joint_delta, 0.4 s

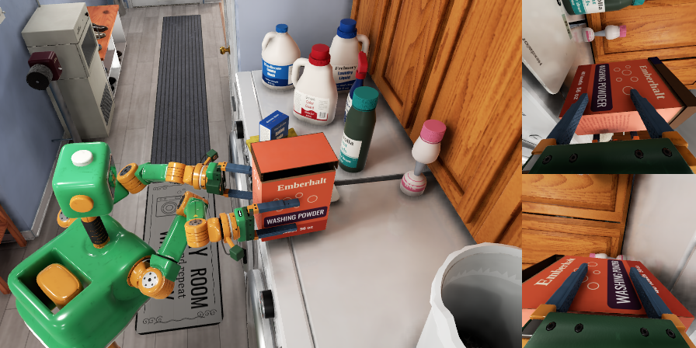R joints 113 -14 41 122 126 93 26, 335 -428 1502, 77 -63 -2, -2 1 -100, 80. L joints 116 -23 -60 55 -121 36 126, 372 -303 1498, 43 -90 0, 0 1 100, 80. Torso joints 944. Camera -193 -738 2240, 57 43 -70, 60 -80 -1

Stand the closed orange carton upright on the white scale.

R467494475493510499546500 L511515473498542474493500
